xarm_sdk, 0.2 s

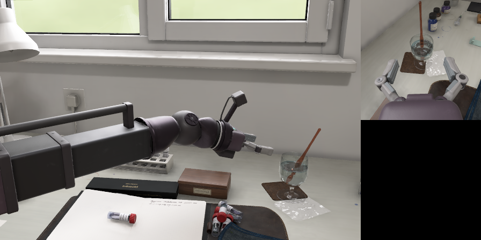R 912 30 148, 92 -23 -31, -24 -97 -1, 70. Camera 360 -555 459, 47 83 -30, 87 -50 -1
arm.set_servo_cartesian([912.0, 29.6, 147.6, -177.4, -71.9, -16.6])
arm.set_gripper_position(850)

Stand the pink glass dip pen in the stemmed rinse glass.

arm.set_servo_cartesian([905.1, 30.8, 149.1, -177.4, -72.5, -16.6])
